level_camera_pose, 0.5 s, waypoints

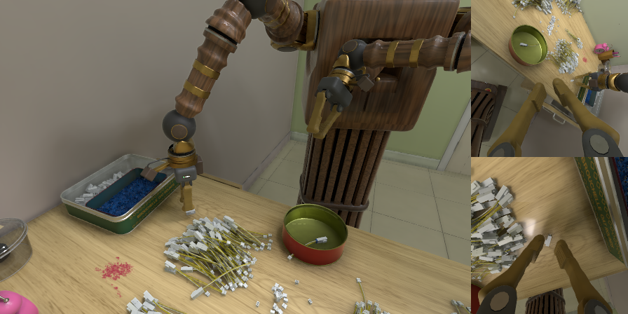R -133 409 482, -4 100 -2, -34 1 94, 20. L 194 236 535, -46 73 -50, -68 -65 -33, 14. Camera 1204, -1 50 87, 100 1 0
R467602371496600498466501594020 L548559384454573450432435467014

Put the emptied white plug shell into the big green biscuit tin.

R466610370496600499466500594020 L549559384
